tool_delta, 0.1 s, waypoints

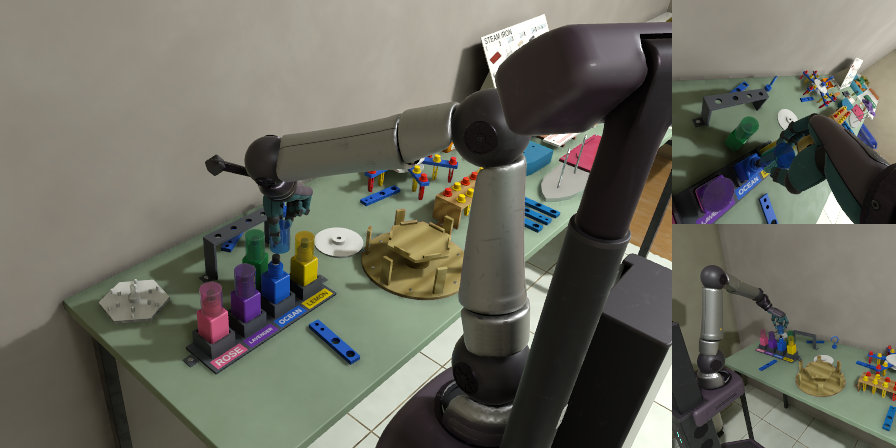R -68 686 987, 0 100 0, 20 0 98, 30, tips 15 24 124, 24 69 125, 6 69 125, -10 43 56, -22 42 51. Base. Camera 880, 3 56 83, 100 -5 0

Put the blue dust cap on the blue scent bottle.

R507497508501501495485t505539483i497479493m500482493r500500500l500500500 B500500500
